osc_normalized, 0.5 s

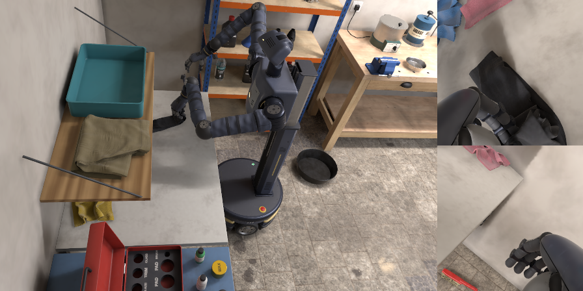R 395 -441 895, 9 1 -100, 99 10 9, 55, tips 15 12 124, 21 82 125, 4 82 125, -13 82 122, -27 84 109. L 486 -77 860, -28 -8 -96, -91 -28 30, 3, tips 16 -39 123, 21 -57 125, 4 -57 125, -13 -53 122, -28 -55 109. Base. Camera 598 1382 2204, -17 -66 -73, -99 10 13

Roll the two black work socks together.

[0.000, 0.000, 0.000, 0.000, 0.000, 0.000, -0.15, 0.000, 0.000, 0.000, 0.000, 0.000, 0.000, 0.000, 0.000, 0.000, 0.000, 0.000, 0.000, 0.000, 0.000, 0.000, -0.062, -0.021, -0.071, -0.123, 0.378, 0.017, 1.00, 0.000, 0.000, 0.000, 0.000, 0.000, 0.000, 0.000, 0.000, 0.000, 0.000, 0.000, 0.000, 0.000, 0.000, 0.000, 0.000, 0.000, 0.000]
